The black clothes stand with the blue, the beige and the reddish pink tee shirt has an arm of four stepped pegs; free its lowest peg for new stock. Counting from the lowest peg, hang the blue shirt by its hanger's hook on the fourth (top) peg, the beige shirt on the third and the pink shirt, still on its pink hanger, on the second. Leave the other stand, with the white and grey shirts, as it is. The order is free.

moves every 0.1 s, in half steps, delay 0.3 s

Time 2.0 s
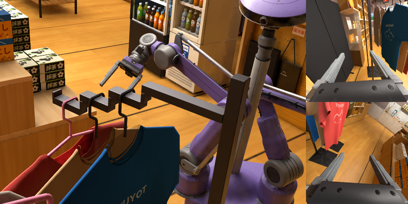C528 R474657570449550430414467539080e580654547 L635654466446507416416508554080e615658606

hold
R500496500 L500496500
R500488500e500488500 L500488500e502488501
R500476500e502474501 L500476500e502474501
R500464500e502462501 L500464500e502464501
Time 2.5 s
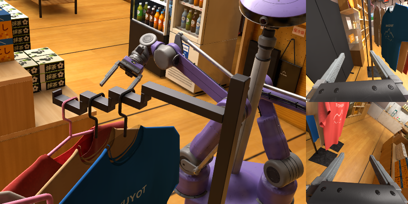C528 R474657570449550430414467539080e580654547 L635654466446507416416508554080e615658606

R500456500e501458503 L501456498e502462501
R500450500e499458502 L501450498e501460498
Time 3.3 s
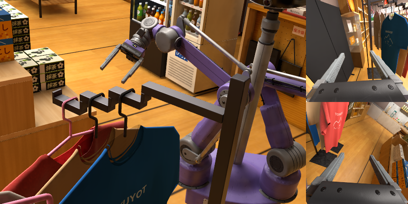C528 R474640571449550430414467539080e579640547 L635636466446507416416508554080e615644606

R499462497e500456496 L501462498e497464498
R498458499e498454496 L501458498e496464495
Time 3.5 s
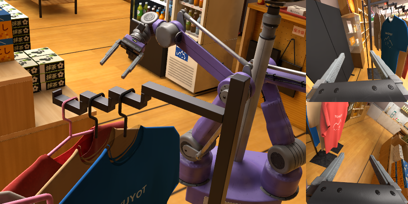C528 R474635570449550430414467539080e579635547 L635632466446507416416508554080e615640606

R500460500498500499500e499452494 L500458500498500499500e495466497
R500464500e498452492 L498462499e493466496
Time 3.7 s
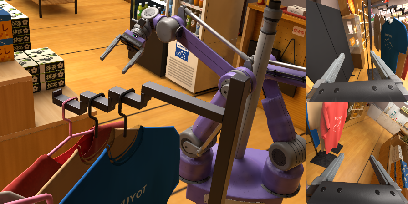C528 R474630570449550430414467539080e579628546 L635626466446507416416508554080e614635605

R500464500e498450492 L499462497e493466496
R501462498e499450490 L501464498e490470494
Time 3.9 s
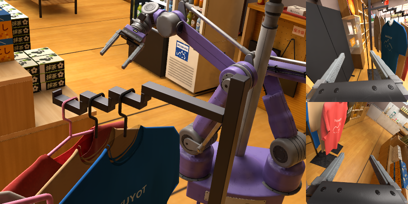C528 R474626570449550430414467539080e579625546 L635622466446507416416508554080e614633605

R501468498e497452489 L500470500e486474491
R500478500502500501500e499454487 L499480502502500501500e484482492
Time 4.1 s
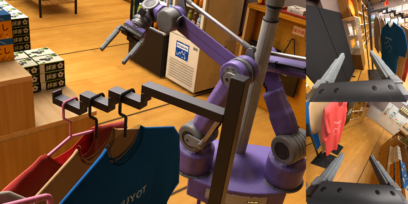C528 R474622570449549429414468539080e579620546 L635618466446506416416509554080e613629605

R499490502 L499494502
hold
